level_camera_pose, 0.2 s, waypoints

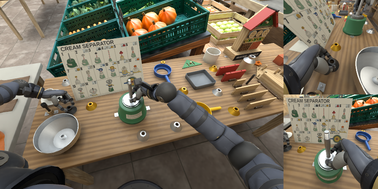R -46 500 396, -58 81 -3, -5 0 100, 13, tips 16 25 124, 15 62 125, 6 45 63, -10 43 56, -22 42 51. L -389 594 399, 42 82 -39, -67 0 -74, 12, tips 15 -27 124, 15 -64 125, 6 -44 68, -10 -41 61, -22 -41 55. Base. Head 14 50. Camera 1406, 0 77 64, 100 0 0
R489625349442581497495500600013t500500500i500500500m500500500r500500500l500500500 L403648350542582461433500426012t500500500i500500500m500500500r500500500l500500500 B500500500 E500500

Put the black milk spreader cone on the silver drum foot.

R490623349442581497495500600016t500498500i500503500r500499501 L405640350542582461433500426000t501491498i501508498m500500498r499499499l500500499
